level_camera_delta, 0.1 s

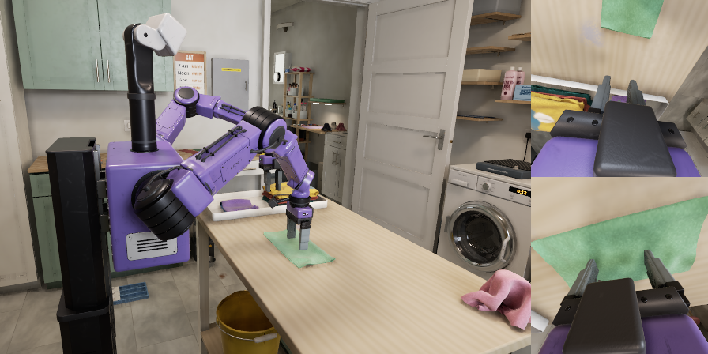R 117 492 1115, -1 100 0, 34 0 -94, 85. L 36 370 1309, 2 100 -4, -91 0 -40, 32. Base. Camera 1357, 1 24 97, 100 -2 0

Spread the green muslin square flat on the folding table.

R501506499500500499500 L500500500 B500500500
